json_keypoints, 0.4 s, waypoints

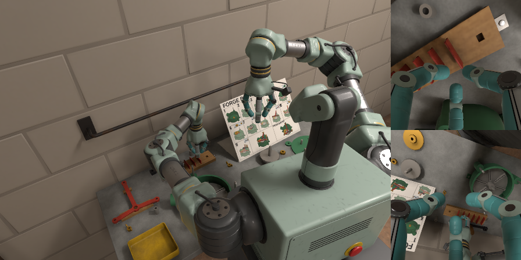R 376 -67 390, 0 0 -100, 0 100 0, 31, tips 0 -24 147, 20 12 147, -20 12 147. L 618 96 85, 5 2 -100, 19 -98 -1, 20, tips 0 18 145, 15 -9 145, -15 -9 145. Base. Camera -255 320 876, 78 -20 -59, -32 -94 -10
{"right": {"points": [376.6, -66.9, 509.6, 376.3, -92.7, 389.6, 376.3, -41.3, 389.6], "thumb": [0.0, -24.1, 146.6], "index": [20.3, 11.7, 146.7], "middle": [-20.3, 11.7, 146.7]}, "left": {"points": [612.5, 93.8, 204.4, 622.0, 76.2, 84.4, 614.5, 115.1, 84.6], "thumb": [0.0, 18.1, 145.4], "index": [15.5, -8.9, 144.9], "middle": [-15.3, -8.6, 144.9]}, "base": [0.0, 0.0, 0.000]}

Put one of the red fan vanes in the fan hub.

{"right": {"points": [376.3, -66.9, 509.7, 376.0, -93.1, 389.7, 376.0, -41.0, 389.7], "thumb": [0.0, -24.0, 146.3], "index": [20.9, 12.0, 146.8], "middle": [-20.9, 12.0, 146.8]}, "left": {"points": [625.8, 93.5, 185.1, 638.2, 73.3, 65.3, 628.9, 117.8, 65.5], "thumb": [0.0, 20.7, 147.1], "index": [18.1, -10.6, 146.6], "middle": [-17.9, -10.4, 146.7]}}
